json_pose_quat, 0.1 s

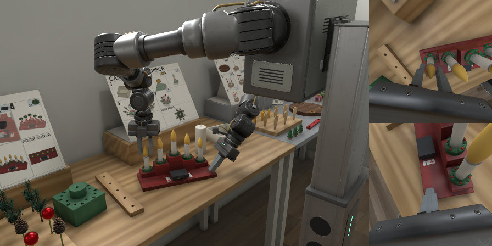R 326 55 812, 29 55 -78, 88 -48 0, 0. L 507 239 900, 0 0 -100, -81 -59 0, 29. Base. Camera -339 942 1432, 63 -69 -36, -74 -67 -2
{"right": {"position": [0.326, 0.055, 0.812], "rotation": [0.169, -0.812, -0.482, -0.281], "gripper": 0.000}, "left": {"position": [0.507, 0.239, 0.900], "rotation": [0.001, 0.892, -0.453, -0.002], "gripper": 0.029}, "base": [0.000, 0.000, 0.000]}

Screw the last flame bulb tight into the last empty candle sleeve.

{"right": {"position": [0.326, 0.054, 0.807], "rotation": [0.167, -0.813, -0.483, -0.278]}, "left": {"position": [0.507, 0.239, 0.899], "rotation": [0.002, 0.982, -0.189, -0.001]}}
